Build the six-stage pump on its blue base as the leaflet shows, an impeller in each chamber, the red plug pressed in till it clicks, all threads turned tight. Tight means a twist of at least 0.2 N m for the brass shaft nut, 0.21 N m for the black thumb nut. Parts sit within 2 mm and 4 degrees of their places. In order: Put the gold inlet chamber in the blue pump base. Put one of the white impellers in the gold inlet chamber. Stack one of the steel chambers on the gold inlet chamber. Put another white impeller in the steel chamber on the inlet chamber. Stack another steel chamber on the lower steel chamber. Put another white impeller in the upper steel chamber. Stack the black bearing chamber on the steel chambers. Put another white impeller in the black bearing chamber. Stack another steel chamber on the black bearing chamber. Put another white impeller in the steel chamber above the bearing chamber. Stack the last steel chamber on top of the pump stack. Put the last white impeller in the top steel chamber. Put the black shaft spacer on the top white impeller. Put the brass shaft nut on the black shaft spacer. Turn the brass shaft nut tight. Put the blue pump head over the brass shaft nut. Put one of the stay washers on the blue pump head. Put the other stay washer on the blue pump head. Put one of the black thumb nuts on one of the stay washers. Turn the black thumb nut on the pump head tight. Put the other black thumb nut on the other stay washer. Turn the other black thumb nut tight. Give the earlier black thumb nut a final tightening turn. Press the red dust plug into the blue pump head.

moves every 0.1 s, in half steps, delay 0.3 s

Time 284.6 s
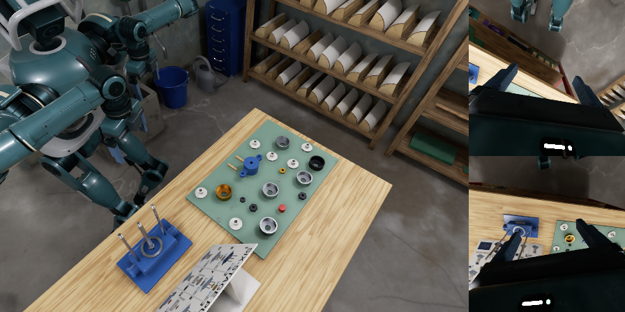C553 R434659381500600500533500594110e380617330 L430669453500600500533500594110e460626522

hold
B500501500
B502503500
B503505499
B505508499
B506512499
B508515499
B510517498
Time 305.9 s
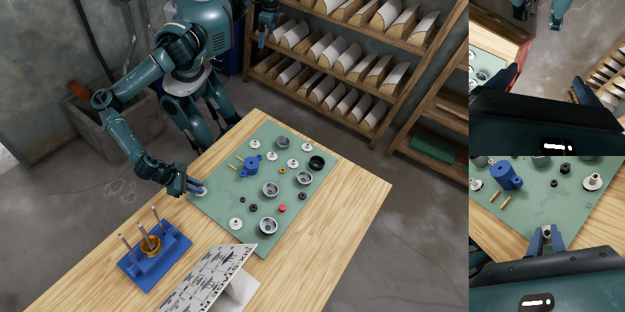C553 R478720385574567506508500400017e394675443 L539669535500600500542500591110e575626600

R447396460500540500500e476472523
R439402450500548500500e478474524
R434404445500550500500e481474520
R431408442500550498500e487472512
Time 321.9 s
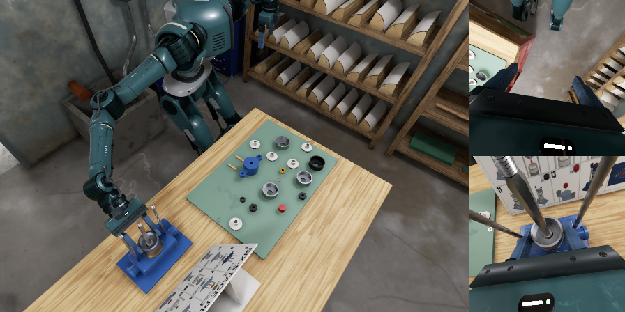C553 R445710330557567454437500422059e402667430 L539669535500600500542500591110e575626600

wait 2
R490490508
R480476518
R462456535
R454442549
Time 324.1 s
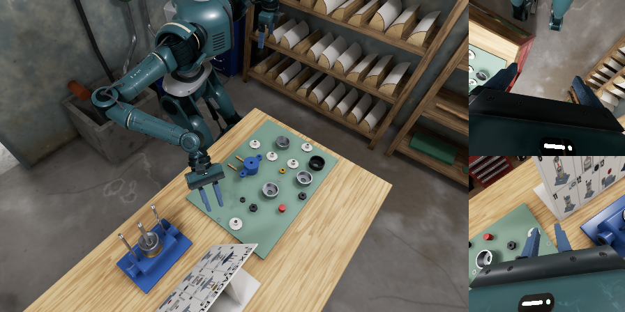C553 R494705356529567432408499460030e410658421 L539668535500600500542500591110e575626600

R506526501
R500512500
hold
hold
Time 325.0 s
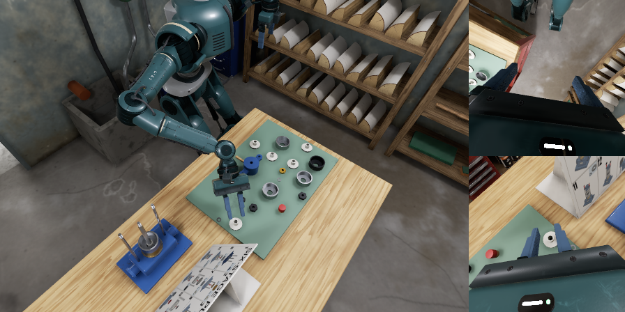C553 R508715354519567428403500475030e430650410 L539669535500600500542500591110e575626600

R500544500500502500500
R500550502
R500542502
R500530502e511510498
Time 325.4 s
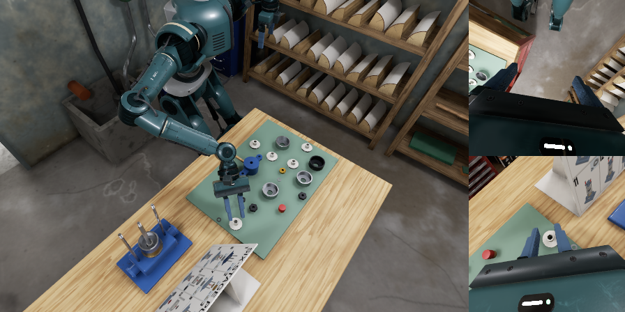C553 R508718354518567428403500476030e431650410 L539669535500600500542500591110e575626600

R500516500
R500508500500500500497
hold
R500500500500500500497
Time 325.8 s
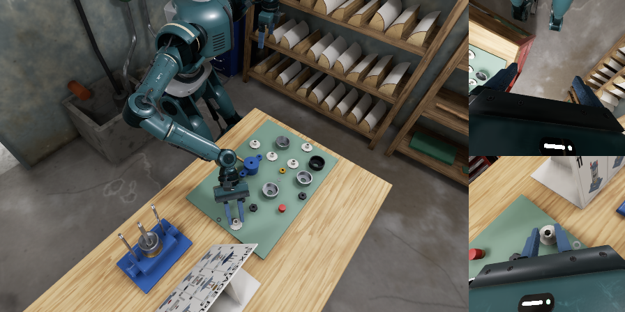C553 R508727354517567428403499476030e435652408 L539669535500600500542500591110e575627600

hold
R500500500500500500497
hold
R500500500500500500497
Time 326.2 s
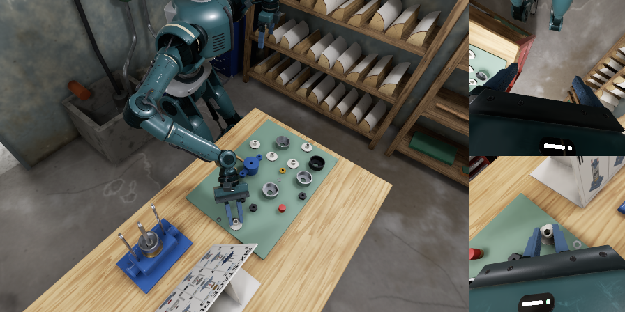C553 R508727354518567428403500476024e436652408 L539668535500600500542500591110e575627600

hold
R500500500500500500497
hold
R500500500500500500497
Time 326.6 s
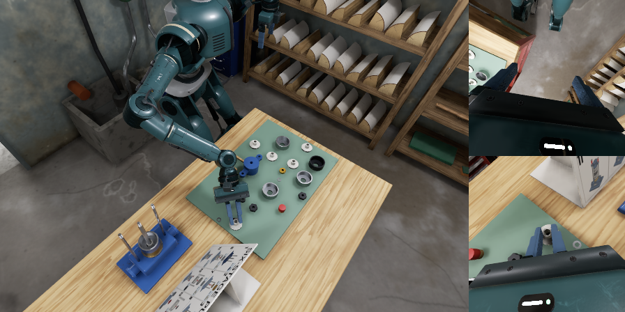C553 R508727354518567428403500476018e436652408 L539669535500600500542500591110e575627600

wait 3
R500484500
R498464500
R498432500
R492408500500498500500e456496515
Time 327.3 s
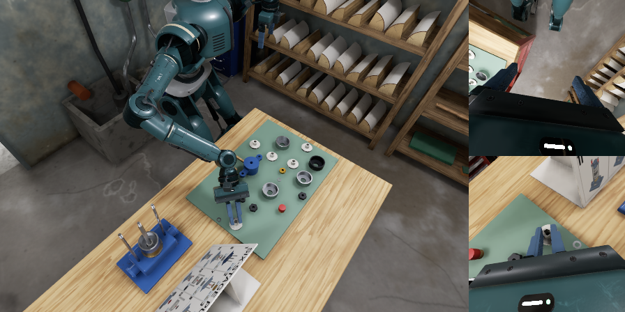C553 R508726354518567428403499476015e435652408 L539669535500600500542500591110e575627600

R464398504500488500500e422504530
R434406510500480500500e390516552
R411418513500472500500
R403426513500468500500
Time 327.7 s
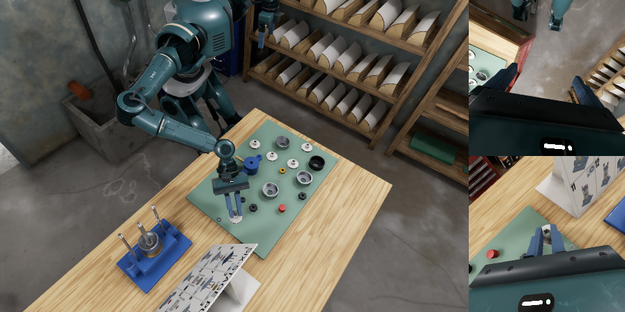C553 R507711354519567428403500474015e429651410 L539668535500600500542500591110e575626600

R398428514500466500500
R398428514500466500500
R398430514500468500500e435516582
R395430512500468500500e449516575
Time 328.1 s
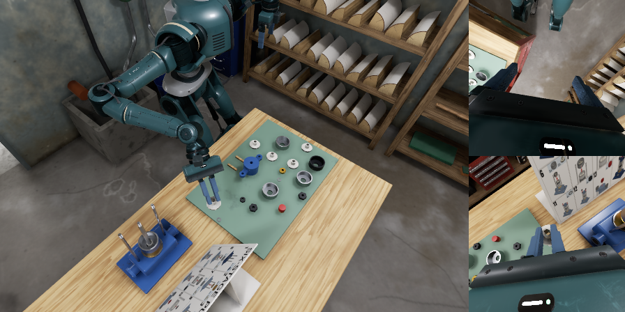C553 R485691357536567435412500452015e400657429 L539669535500600500542500591110e575626600

R393434503500468500500e465514558
R393440491500472502500e483508531
R392450468500476502500e496508509
R394460450500480500500e510502484
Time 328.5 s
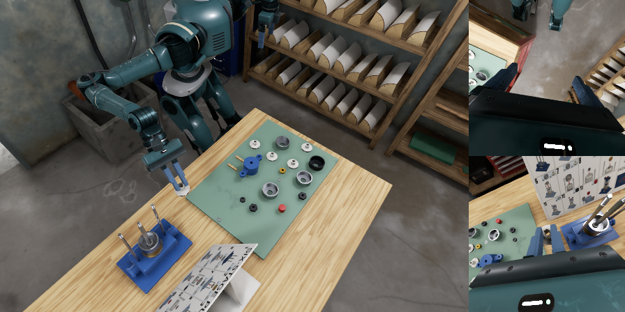C553 R463677360550567445426500433015e388659445 L539668535500600500542500591110e575626600

R404474434500486500500e520492465
R418488427e529488451
R442496438500498502500e525484460
R466500460e519488471
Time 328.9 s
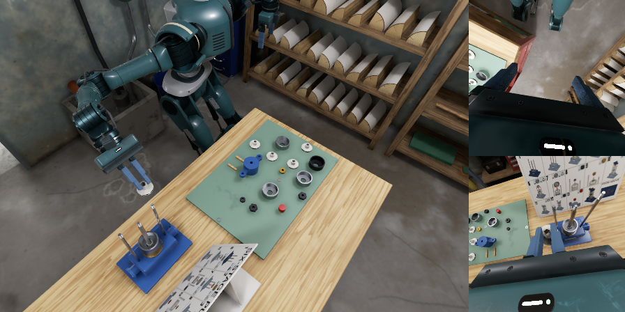C553 R441668351557567453436500423015e390660443 L538668535500600500542500591110e575626600

R486500479
R494500490
hold
hold
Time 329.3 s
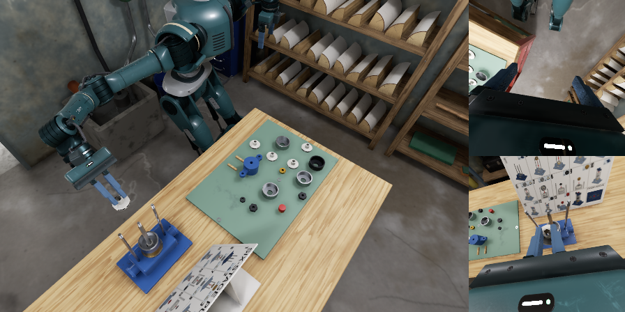C553 R432667341558567454438500422015e394658437 L539669535500600500542500591110e575626600

hold
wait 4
R512500490
R528502477
R547504461
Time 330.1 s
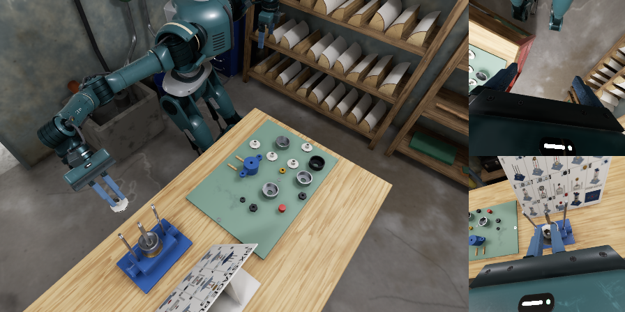C553 R432667341557568453437500422015e394657436 L539669535500600500542500591110e575626600

R557504453
R550506460
R532510474500502500500
R515516489
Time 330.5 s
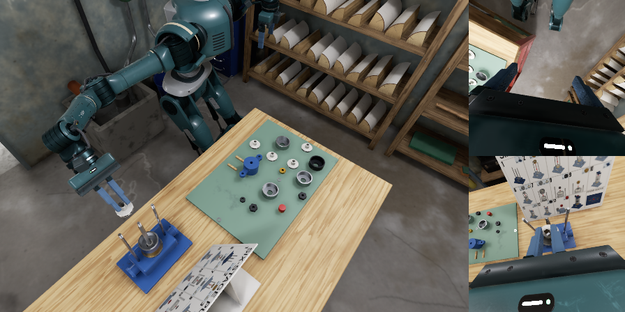C553 R439668335557568454437500422015e400655429 L539668535500600500542500591110e575626600

R505522495
R500524498
R500524500
R500524502
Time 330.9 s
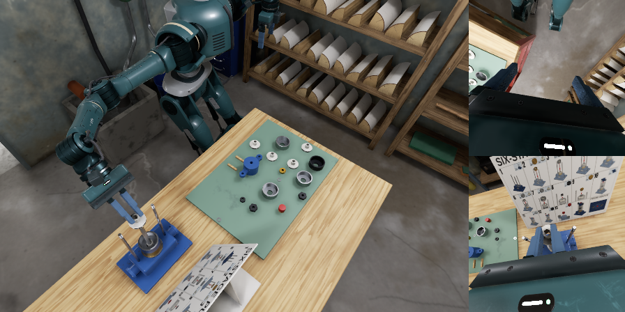C553 R445670330557568453437500423015e402654427 L539669535500600500542500591110e575626600

R500524500e499516504
R500528500e499516504
R500536500
R500556500
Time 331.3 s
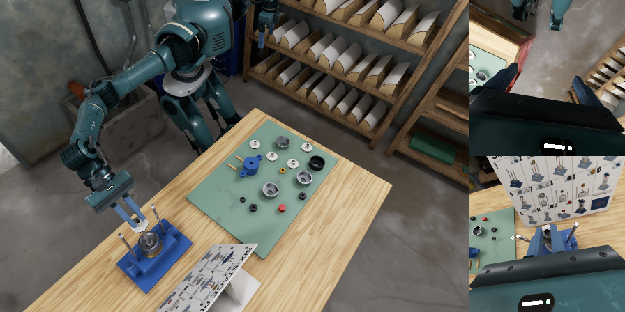C553 R445676330557568453437500423015e401656428 L539668535500600500542500591110e575626600

R500572500
R500582500
R500580500
R500570500e503528505
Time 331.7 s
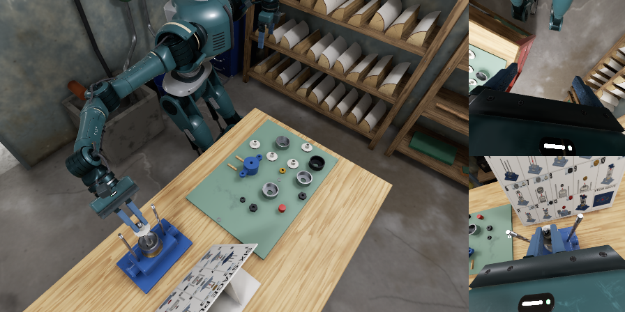C553 R445683330557568453437500423016e401658429 L539669535500600500542500591110e575626600

R500554502e504526501
R500536500e501512504
R500522500
R500510500500500500500
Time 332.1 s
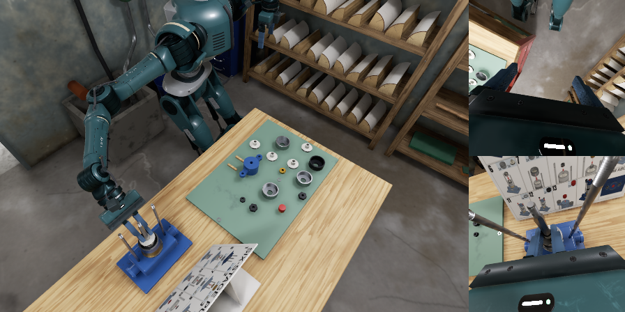C553 R445701330557567453437500423016e401664430 L539669535500600500542500591110e575626600

R500504500
hold
hold
R500502500500500500509
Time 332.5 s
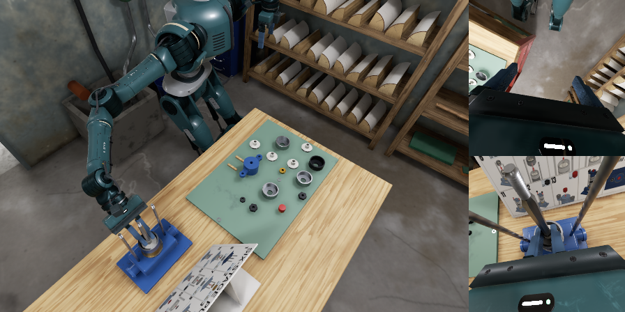C553 R445706330557567453437500423015e401665430 L539668535500600500542500591110e575626600

hold
hold
hold
hold
hold
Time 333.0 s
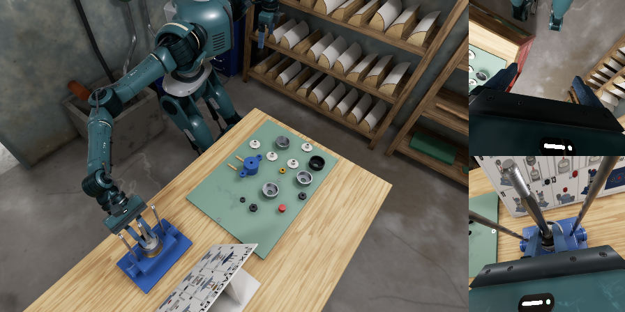C553 R445706330557567453437500423024e401665430 L539669535500600500542500591110e575626600

R490490508
R478476518
R460456532
R454442549
R480444573
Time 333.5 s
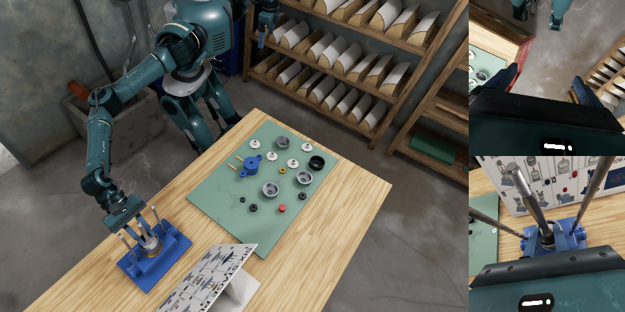C553 R443704332557567453437500423024e399664432 L539669535500600500542500591110e575626600

R515458589e451494573
R553478596e461498567
R578496591500500498540e472496553
R597506581502498498540e483488531
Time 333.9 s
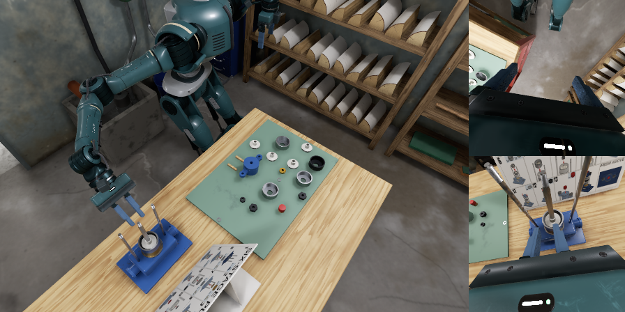C553 R439693346557567453436499423024e389662445 L539668535500600500542500591110e575626600

R606510568502498498540e495480505
R613514554500498500539e506478481
R620516543e517482461
R621514537e526484446
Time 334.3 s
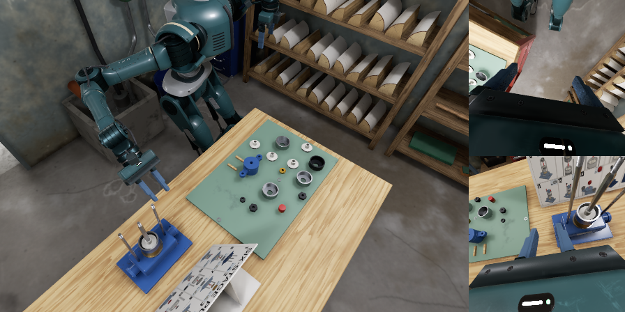C553 R455692362557567453437500423040e385660452 L539669535500600500542500591110e575626600

R621516537e537492436
R619516535e546500430
R619514535
R619514535
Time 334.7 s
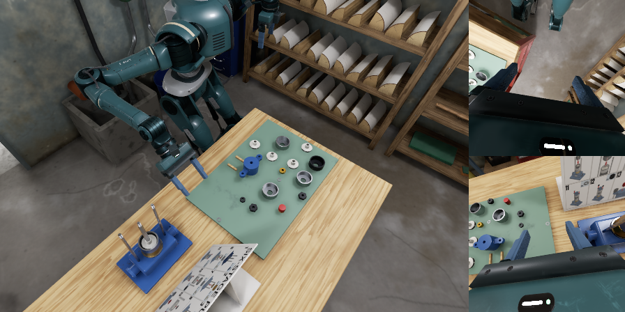C553 R480695371557567453437499422074e388656445 L539668535500600500542500591110e575626600

R619516535
R619514535
R619514535
R619514535
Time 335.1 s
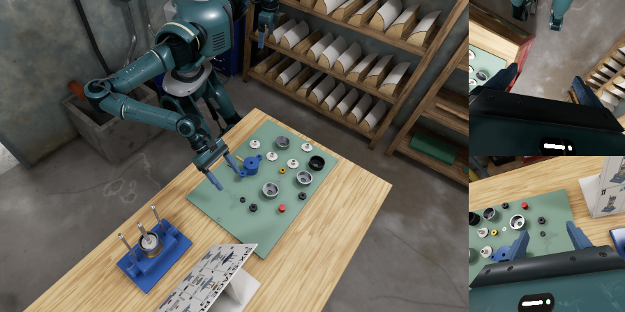C553 R509699380557567453437499422074e405655424 L539668535500600500542500591110e575626600

R619516535
R619516537
R621516537
R619516537e633482482
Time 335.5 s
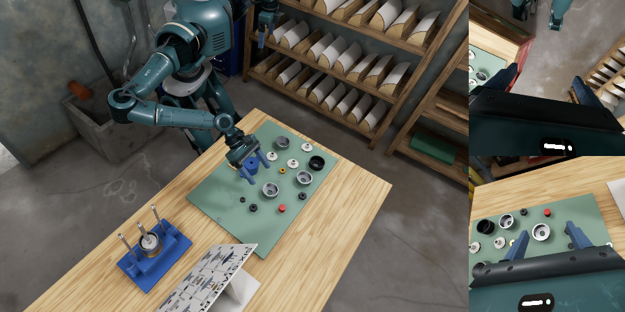C553 R534702387557567453437499422074e429650410 L539669535500600500542500591110e575626600

R617516534e632488494
R608524532e620494506
R592534529
R556536516
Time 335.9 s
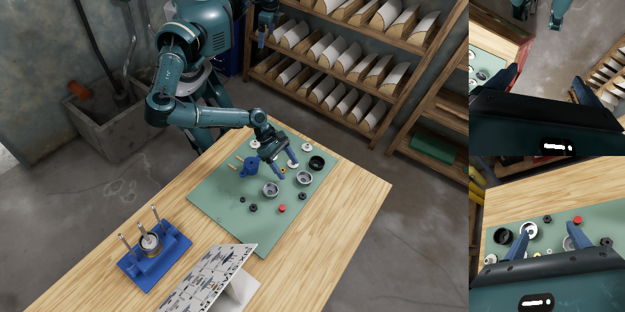C553 R557705393557567453437499422074e451647406 L539668535500600500542500591110e575626600

R523532507
R502522500
R500510500
hold
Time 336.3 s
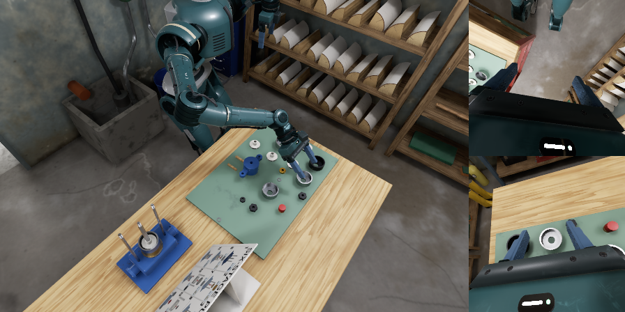C553 R573713398557567453437499422074e474649408 L539668535500600500542500591110e575626600

hold
hold
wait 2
R500516500
R498532500
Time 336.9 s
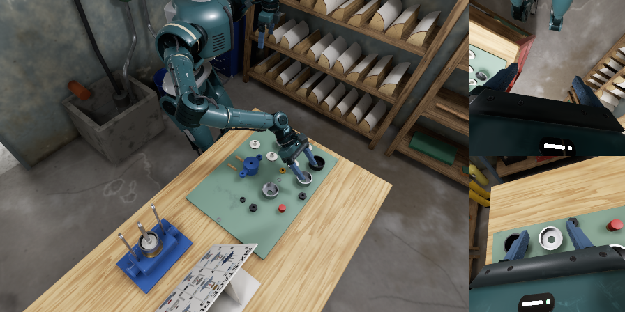C553 R573714398557567453437499422074e474650408 L539669535500600500542500591110e575626600

R498546500
R498548498
R500544500
R500532500e509512504
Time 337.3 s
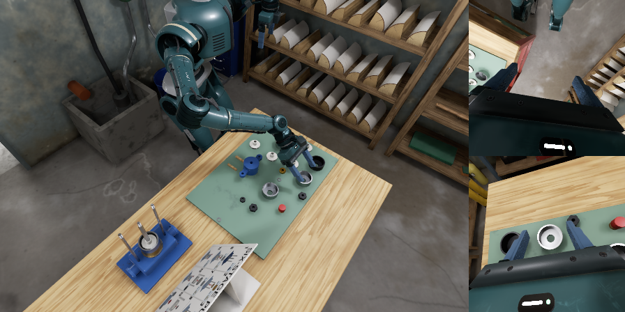C553 R573720398557567453437499422074e475652408 L539669535500600500542500591110e575626600

R500520502e505504503
R500508500500500498460e502498500
R500504500500498500460
R500500500500498500460
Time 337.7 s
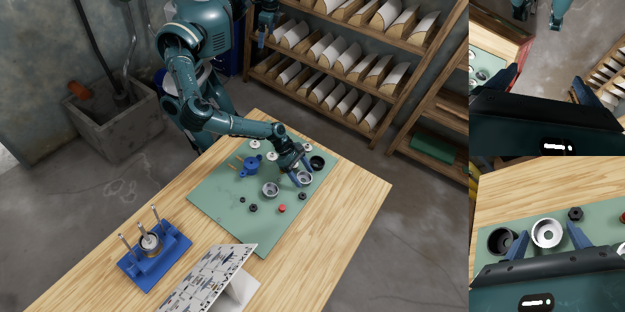C553 R573727398557567453437499422074e477655409 L539668535500600499542500591110e575625600

R500498500500500500460
R500500500500502500490
R500500500500500500490
R500500500502500500490
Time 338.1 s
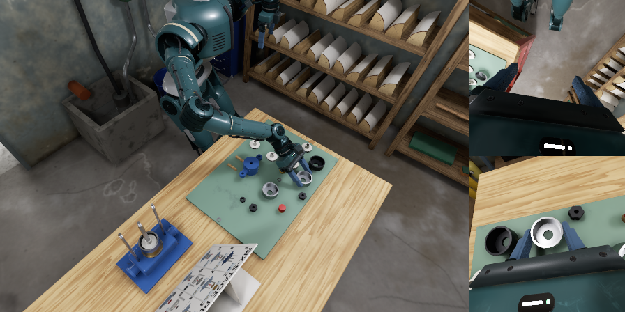C553 R573728398558567453438499422058e477655409 L539668535500600500542500591110e575626600

hold
R500500500500500500500
hold
hold
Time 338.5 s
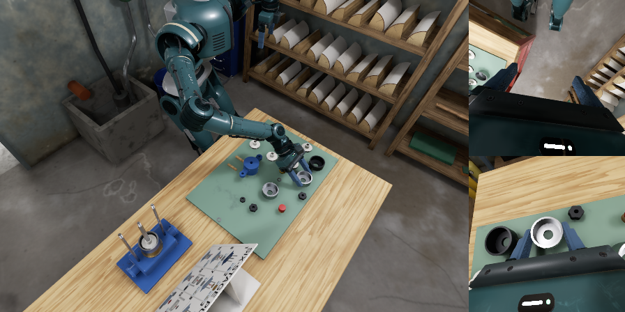C553 R573728398558567454437500422057e477655409 L539669535500600500542500591110e575626600

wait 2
R500484500
R500464500
R500434498
R492412498
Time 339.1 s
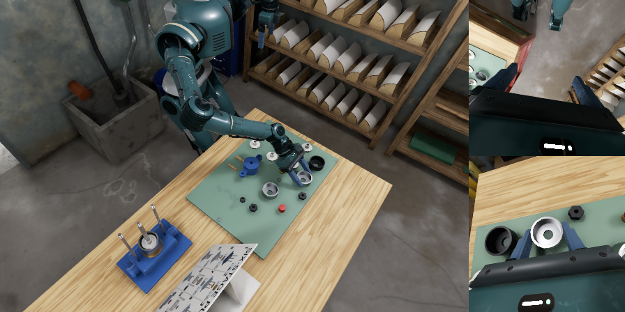C553 R573728398558567453438499422057e476655409 L539669535500600500542500591110e575626600

R461410489
R425420477e406468488
R398438469e385482491
R388454469e371498500
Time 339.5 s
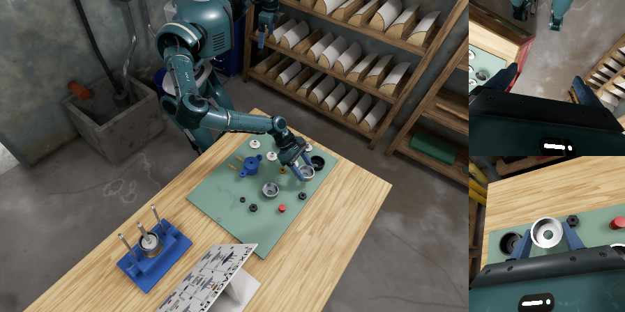C553 R571713398558567454438500422057e469648407 L539669535500600500542500591110e575626600

R387462467
R385466466
R385462466
R385462466
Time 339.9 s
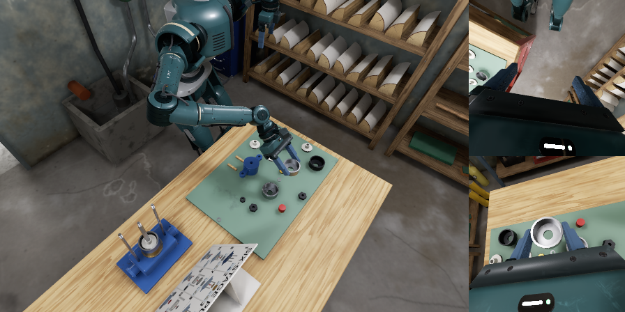C553 R553701393558567454437500422057e449646406 L539668535500600500542500591110e575626600

R385462466
R385462466e396538565
R383462466e406540571
R383462466e420536573
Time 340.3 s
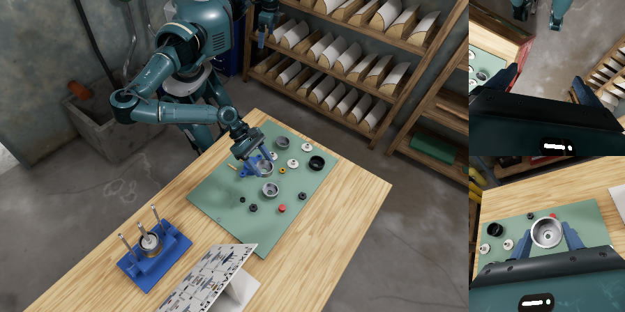C553 R526693385558567454438500422057e416653416 L539669535500600500542500591110e575626600

R385462466e433530571
R383462464e444526568
R383462464e454518561
R383462466e463520555
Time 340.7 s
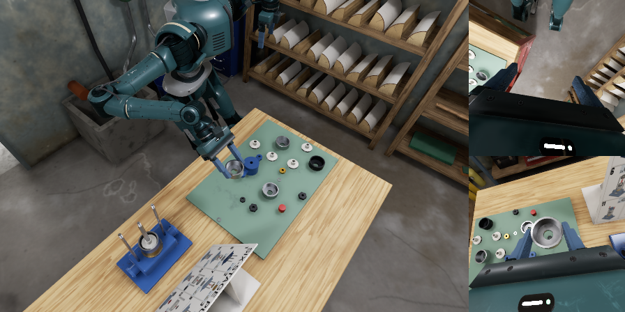C553 R504686379558567454438500422057e402659428 L539668535500600500542500591110e575626600

R385462464
R384464460
R388468453e489506520
R389472445e499504504
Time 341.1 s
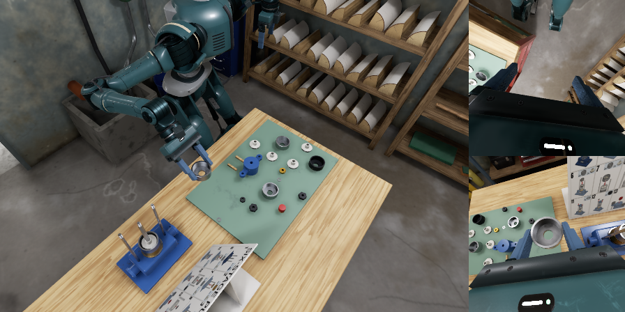C553 R479678372558567454438500422057e392664441 L539669535500600500542500591110e575626600

R396476434e507498487
R401482427e512486474
R413488421e518480465
R423492422e526480457
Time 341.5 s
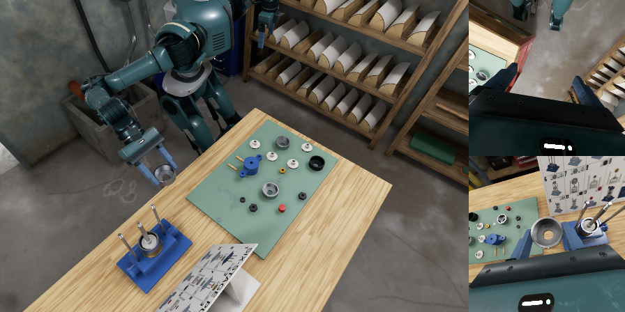C553 R452670360558567454438500422057e390665445 L539668535500600500542500591110e575626600

R447498441
R469500463
R486498480
R494498490
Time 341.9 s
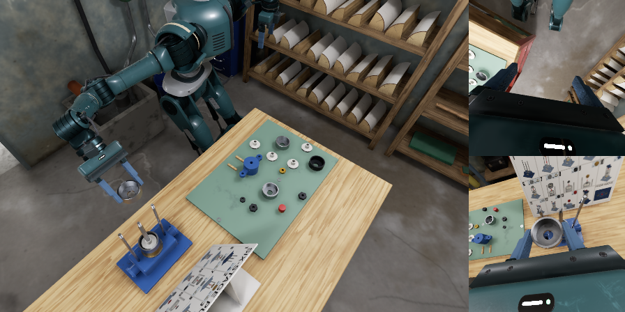C553 R434668344558567454438501422057e394662437 L539669535500600500542500591110e575626600

hold
hold
hold
hold
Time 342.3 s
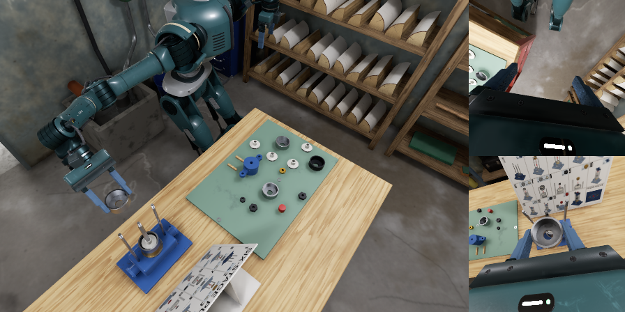C553 R431668341558567454438500422057e396660435 L539668535500600500542500591110e575626600

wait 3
R512500492
R527500479
R547500463
R559506454
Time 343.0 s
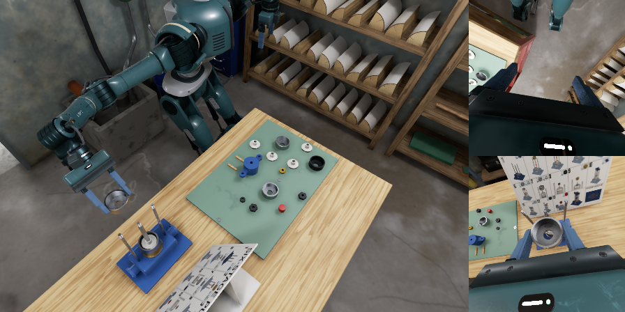C553 R432668340558567454437500422057e396660434 L538668535500600500542500591110e575626600

R552528458
R535556473e514512491
R513576488498502500500e499524504
R503588497e493530513
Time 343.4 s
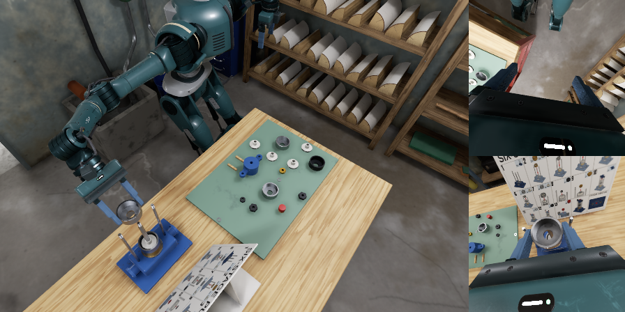C553 R443671331558568454438500422057e402657427 L539669535500600500542500591110e575626600

R500592502
R500586502
R498568502
R498546502
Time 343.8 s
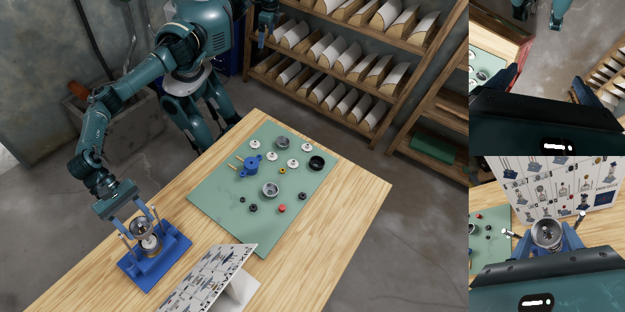C553 R445686330557567453437500422057e402661428 L539669535500600500542500591110e575626600

R500532502
R500524500
R500518500
R500514500
